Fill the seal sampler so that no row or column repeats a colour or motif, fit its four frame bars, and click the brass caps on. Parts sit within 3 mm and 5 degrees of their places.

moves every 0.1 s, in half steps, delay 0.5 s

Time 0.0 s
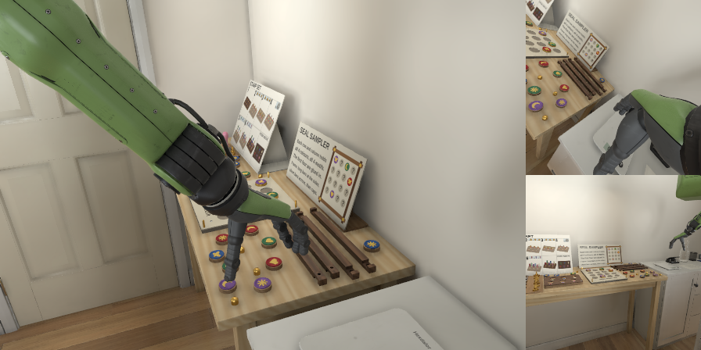C523 R500588379500600500579500561096t515488623i521606624m504606625r487607622e438484348

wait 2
Ri501500500r500489501
Ri502500500m501500500r500458494
Rm502500500r502436467
Rm502500500r503448447
Ri501500500r502477457
Rr501496478
Rr500499493
Rt500501500i500499500m500499500r500500495
R499498504502496498500t500509501i500488501m500491500
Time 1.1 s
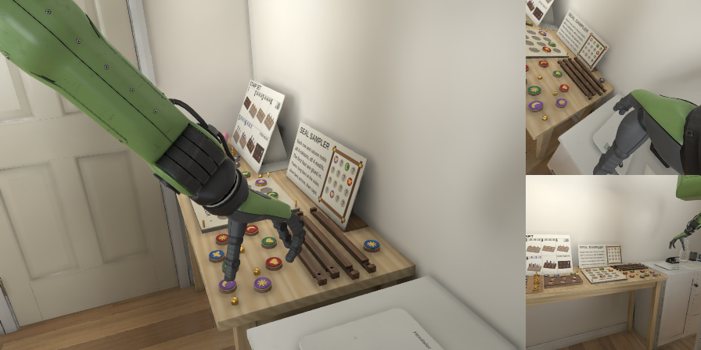C523 R500588379500600500579500561096t515488623i523605624m505606625r488551604e438484348

R496498511504490497500t500511501i500485501m500488500
R492500522509492494500t500515501i500487500m500488500
R489502537516500491500t500512500i500489500m500488500
R490506543514512491500t500513500i500489500m500488500
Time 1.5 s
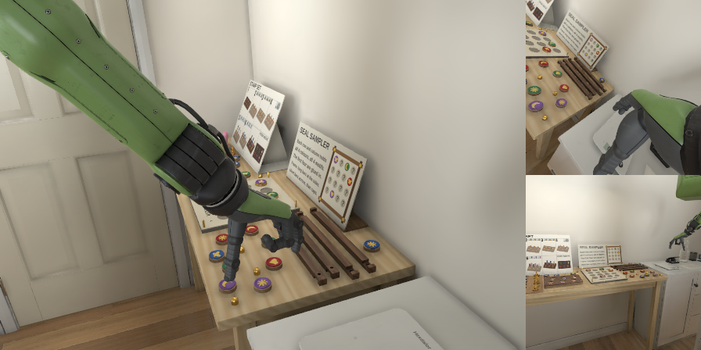C523 R500588379500600500579500561096t515488623i524605624m506606625r490539569e438484348

R493508538504522491500t500506500i500494500m500488500
R498506529496528491500t500506500i500495500m500495500
R497502523492528491500t500499500i500499500
R493498524490526492500t500510499i500494499m500497499r500500498
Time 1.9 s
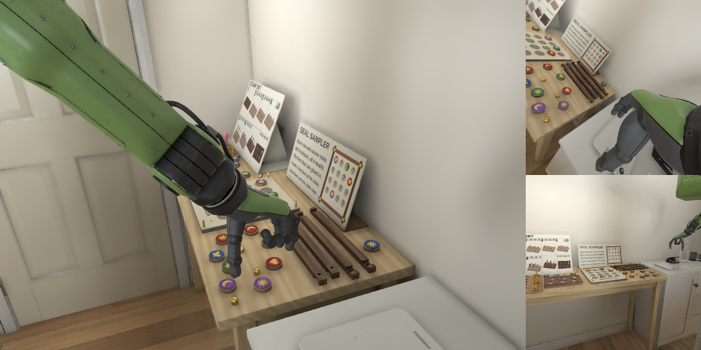C523 R499588382503600505576494565075t515502624i524590625m506594625r490540566e434488345

R488492529492524489500t500503500i500499500m500497500r500500499
R484488540496522489500t501511499i500494500m500494499r500500499
R478484551498520488500t500498500i500502500m500500501r500500501
R476480560500520490500i500502500m500501500
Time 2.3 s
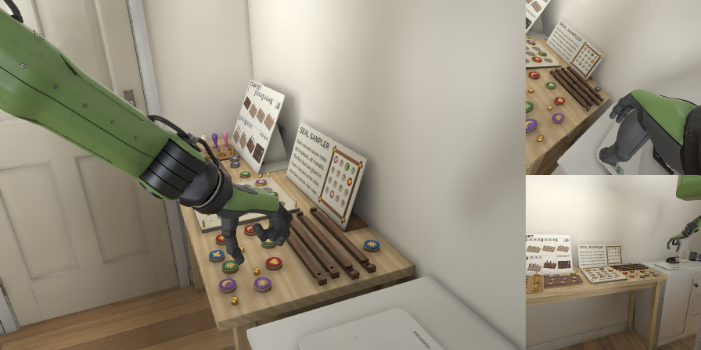C523 R498589390511599506585487551055t515511624i524581625m506582625r490540566e430494343

R474478562501522494500
R474474561501522496500
R472470561502522500500
R471468559505522503500
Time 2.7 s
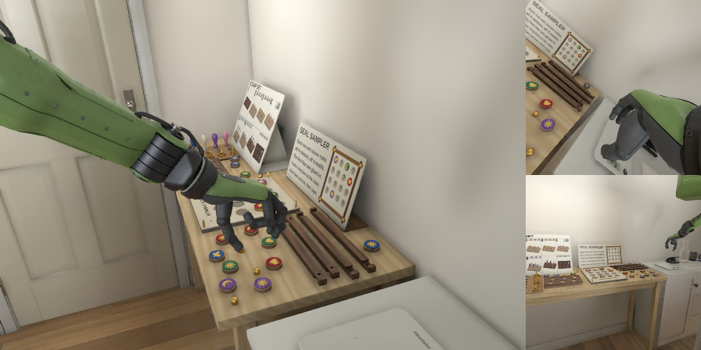C523 R495588397519598498592483535044t515518624i524576625m506578625r490540565e424503342

R469468559505522505500
R469468559506522509500
R472468561509522513500
R474470562508522517500
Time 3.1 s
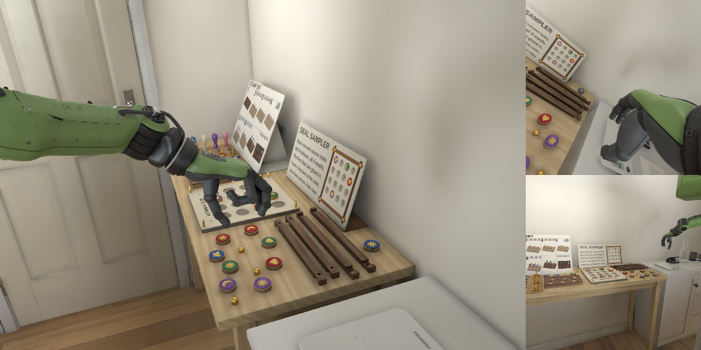C523 R489582410523597496596478520050t515514624i524579625m506580625r490540566e415522348

R476474562506518521500
R479480555506510519500
R485486544503502516500
R491492526500498510500
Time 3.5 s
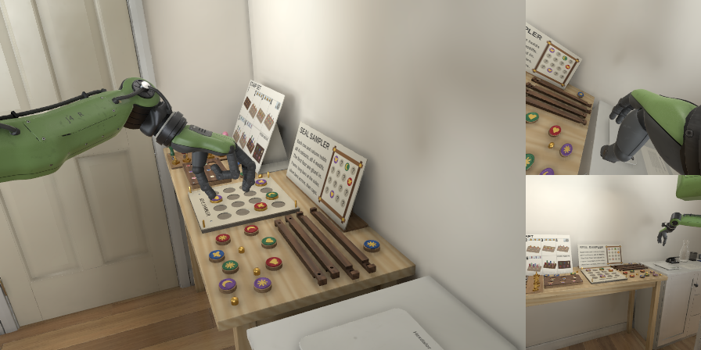C523 R482575423517599497599483502050t515514624i524580625m506580625r490540566e411540363

R496496509
hold
hold
hold
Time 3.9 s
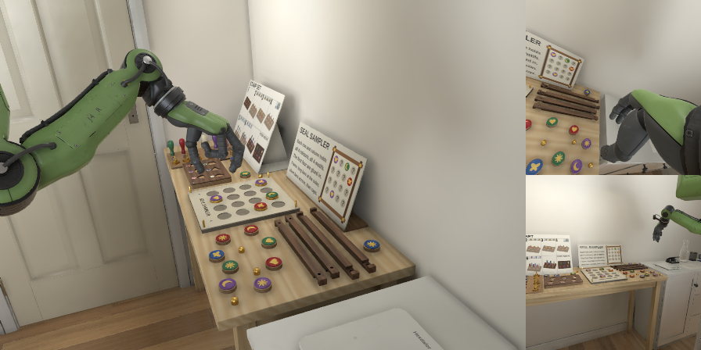C523 R477570436503600500600497491050t515514624i524580625m506580625r490540566e411551382

B500500505
B500500519
R500500502 B500500537
B500500552
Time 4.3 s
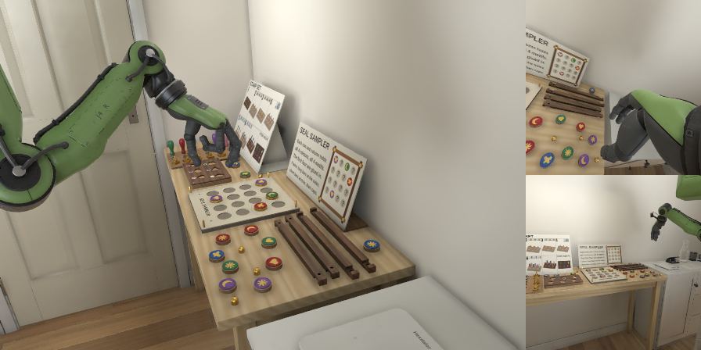C523 R476569438500600500600500492050t515514624i524580625m506580625r490540566e412552385

R501500504 B500500561
B500500564
B500500559
B500500548
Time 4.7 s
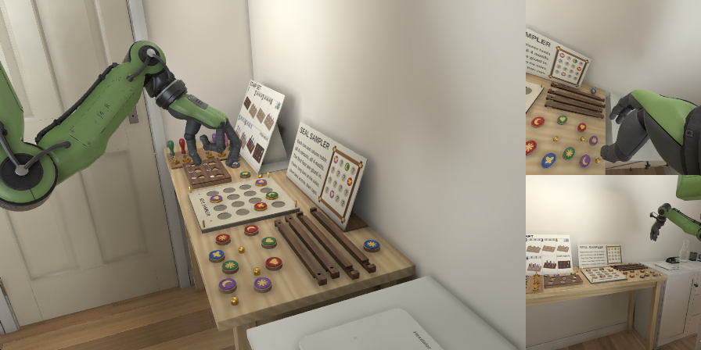C523 R475569443500600500600500496050t515514624i524580625m506580625r490540566e415552389

B500500532
B500500514
R500500498
hold
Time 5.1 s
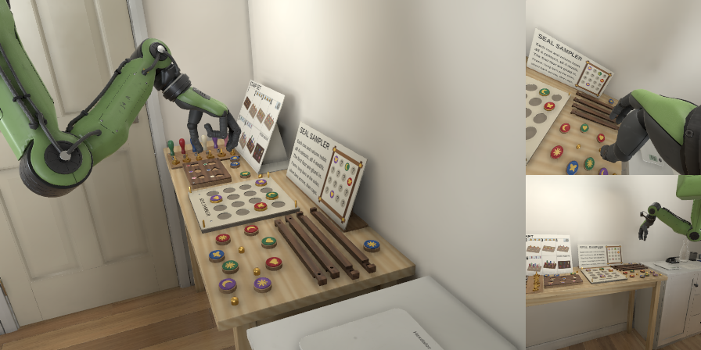C523 R472569467500600500599500514050t515514624i524580625m506580625r490540566e422552403

hold
hold
hold
R500502500
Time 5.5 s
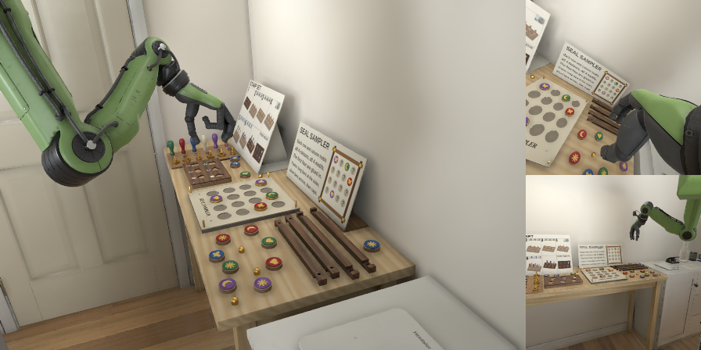C523 R469569477500600500598500522050t515514624i524580625m506580625r490540566e424552407

R500508500e500508500
R500518500e500520500
R500528500e500530502
R500536500e500538500
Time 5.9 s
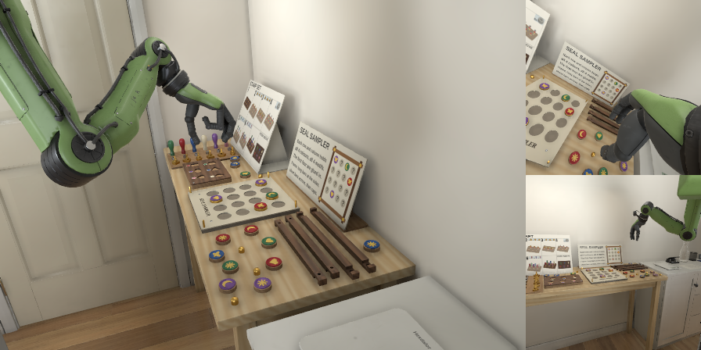C523 R469569477500600500598500522050t515514624i524580625m506580625r490540566e424552407

R500544500e498542498
R498552500e495542497
R498550500e496544499
R500546502e498544500
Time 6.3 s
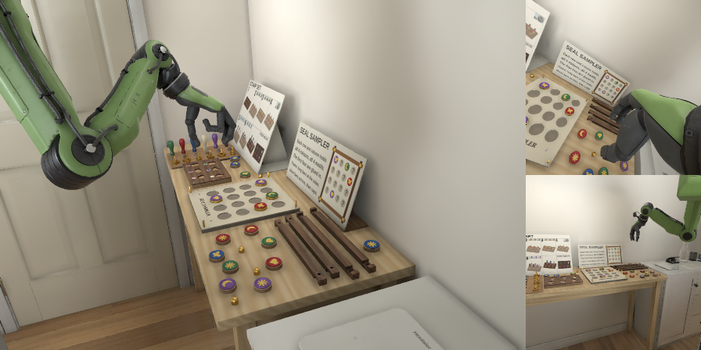C523 R469572477500600500598500522050t515514624i524580625m506580625r490540566e424556407

R500542502e500542500
R498542502e500542500
R498542500e500542500
R500542500e500542500
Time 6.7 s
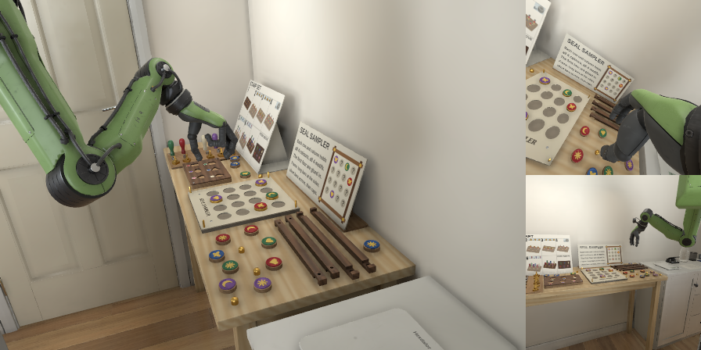C523 R469582476500600500598500522050t515514624i524580625m506580625r490540566e423565406

R500544500e500542500
R500544500e500542500
R498544500e500542500
R498542500e500542500
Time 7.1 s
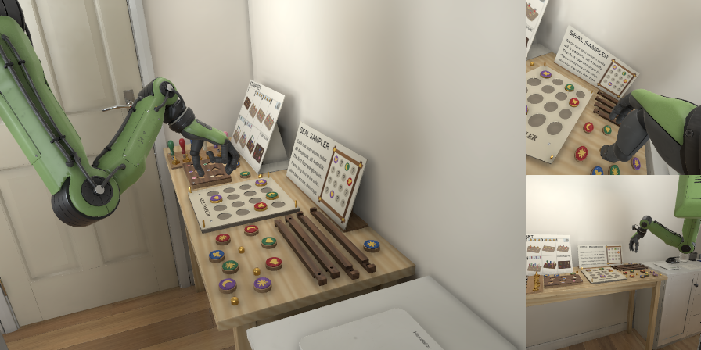C523 R469592477500600500598500522050t515514624i524580625m506580625r490540566e423575406

R498542500e500542502
R500544502e500542500
R500542502e500542502
R500542500e500542500
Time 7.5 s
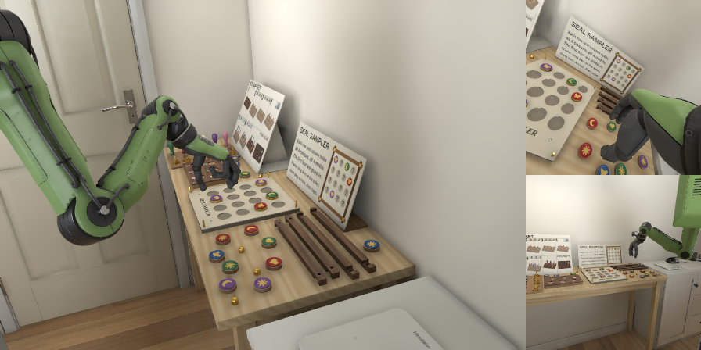C523 R469602477500600500598500522050t515514624i524580625m506580625r490540566e423585406

R498540500e500542500
R498542500e500542500
R500542502e500542502
R500536502e503542504
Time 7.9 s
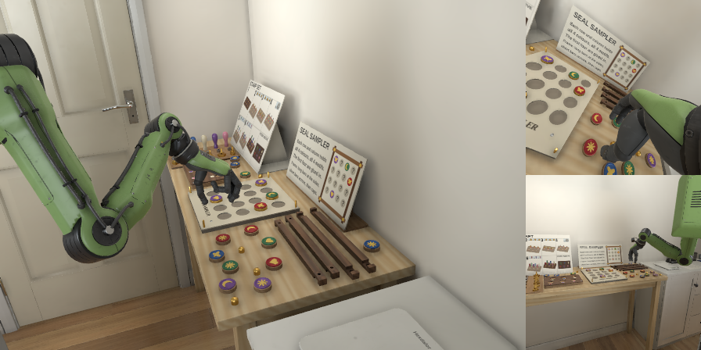C523 R469611477500600500598500522050t515514624i524580625m506580625r490540566e423594406

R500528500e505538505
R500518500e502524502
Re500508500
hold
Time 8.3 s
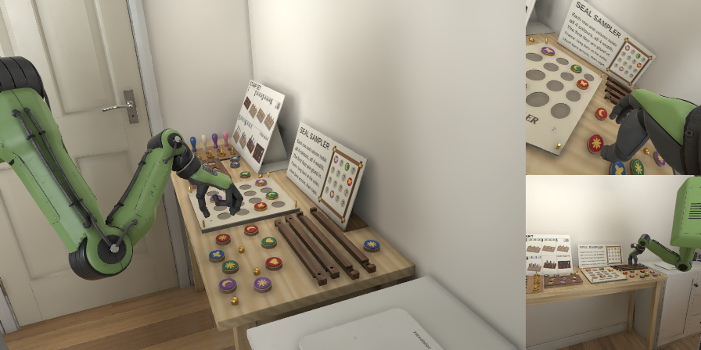C523 R469621477500600500598500522050t515514624i524580625m506580625r490540566e423604407

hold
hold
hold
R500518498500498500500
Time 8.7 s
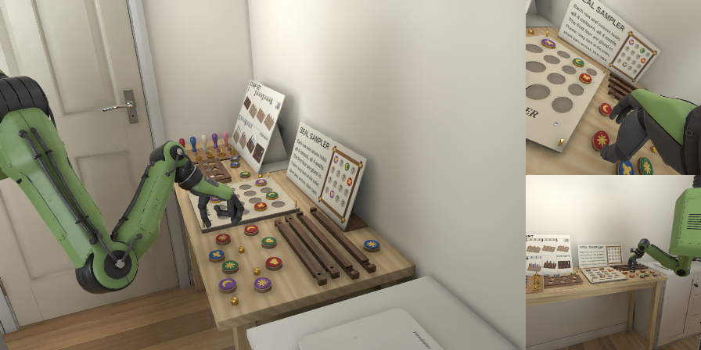C523 R469626477500600500598500522050t515514624i524580625m506580625r490540566e424609407

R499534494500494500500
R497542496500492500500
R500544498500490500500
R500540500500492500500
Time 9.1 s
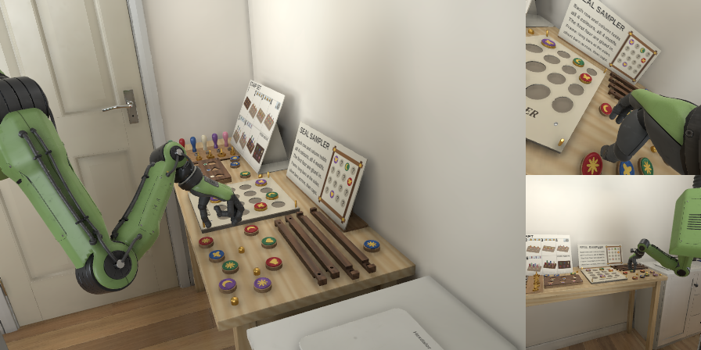C523 R469626477500600500598500522050t515514624i524580625m506580625r490540566e424609407

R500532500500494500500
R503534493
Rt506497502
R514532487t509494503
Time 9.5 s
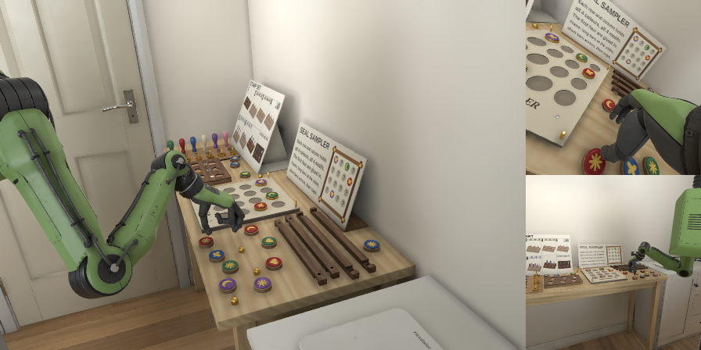C523 R469633476500600500597500526050t515514624i524580625m506580625r490540566e420609403

R515532485500500498500t511493504
Rt514492504
Rt516491504
R517528482502504498500t518490504
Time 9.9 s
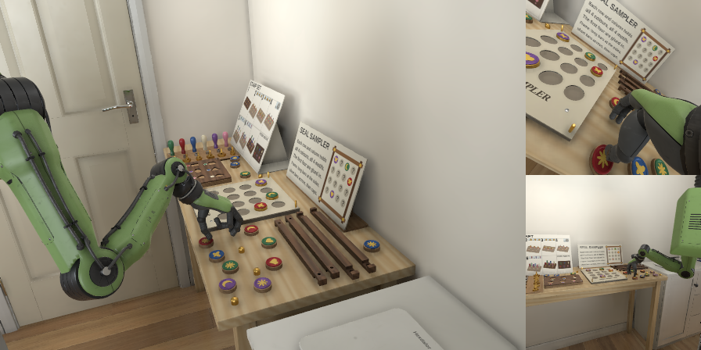C523 R467635478499600500595501530046t508519622i524580625m506580625r490540566e419610405

R516510480502508498500t520489503
R516490480502514498500t522488503
R516470487501514496500t520488501
R511454492501512496500t503497500
